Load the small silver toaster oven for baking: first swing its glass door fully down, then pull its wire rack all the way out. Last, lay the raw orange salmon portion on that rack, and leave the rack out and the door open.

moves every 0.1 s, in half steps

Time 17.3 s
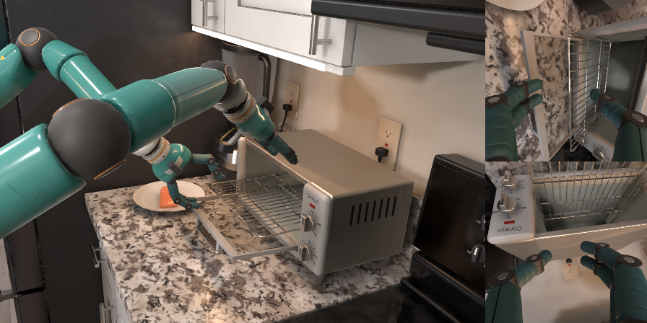C520 R525577474558568545449486585040t500471645i512528646m488528646e459543381 L484610497561570537566429525067t500543646i512459647m488459646e391537511

hold
hold
L500502500
R497500497 L497500505500500502500
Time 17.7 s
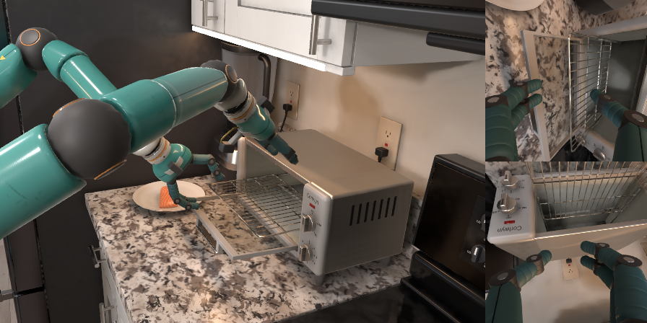C520 R525577474558568545449486585040t500471645i512528646m488528646e459543381 L484610497561570537567430524067t500543646i512459647m488458647e391537511

R489500486 L492496512501500506500
R479500470 L483494524503500514500
R465502454 L474490541505502523500
R457504444 L467490554507502531500
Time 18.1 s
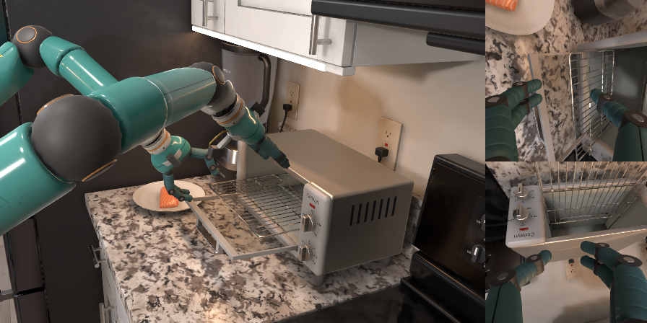C520 R519577467558568545449486585040t500471645i512528646m488528646e459540373 L479608504551577539576438522068t500543646i512459647m488458647e388536513

R452504439 L464496557507502533500
R451504437 L462504558507502533500
R451504435 L462514560507502533500
R451504437e480488431 L462520560507500533500e502508508
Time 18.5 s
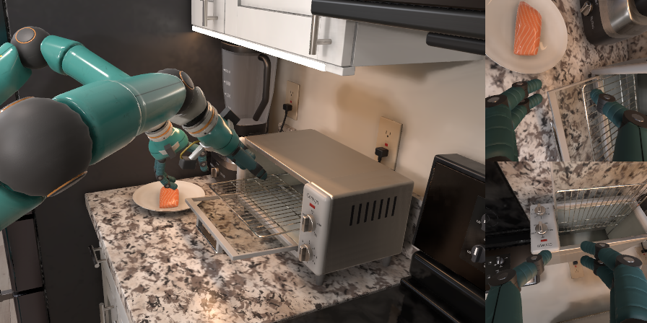C520 R508578452558568545449486585040t500471645i512528646m488528646e456536356 L470610517531585542589459518068t500543646i512459647m488458647e385538517

R452504441e481494435 L462524560508500535500
R460504450e494510444 L462524558508502535500
R474504465e501518461 L462526560508502535500
R488502482 L466522559509502533500
